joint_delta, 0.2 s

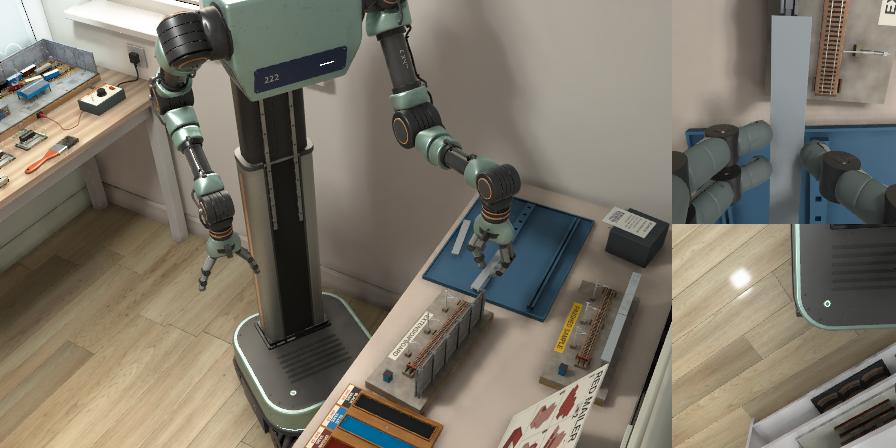R joints -49 1 107 0 -58 -90, 99 -241 769, 0 0 -100, -1 100 0, 126, tips 0 -75 146, 12 74 147, -12 74 147. L joints 25 1 76 1 -100 27, 550 249 945, 1 1 -100, -89 -46 -2, 15, tips 0 18 146, 12 -15 147, -12 -14 147. Torso joints 881. Base. Camera 1540 -603 2139, -70 33 -64, 46 89 -4

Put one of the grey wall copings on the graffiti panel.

L548441453447502513485t500494498i500503499m500505498 B500500500
